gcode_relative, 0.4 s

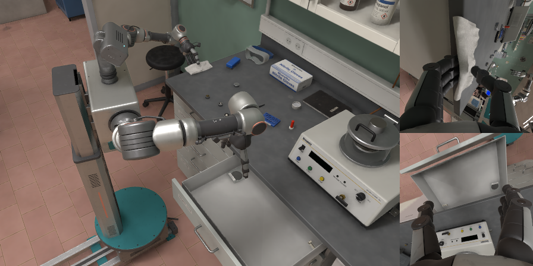R 410 -484 1157, 0 0 -100, 0 100 0, 126, tips 0 -75 145, 23 74 147, 0 74 147, -23 74 147. L 580 474 918, 21 -84 -50, 12 -48 87, 14, tips 0 18 144, 23 -12 147, 0 -14 146, -23 -15 146. Base. Camera 28 -1186 2056, 23 67 -70, 95 -32 1

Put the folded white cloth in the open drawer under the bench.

T2 G91 G1 X0.0 Y1.3 Z0.4 A0.0 B0.0 C0.0 S1.2
T2 M100 (thumb) 0.0 -4.2 0.0
T2 M100 (index) 0.0 5.5 0.1
T2 M100 (middle) 0.0 5.3 0.1
T2 M100 (ring) 0.0 5.6 0.1
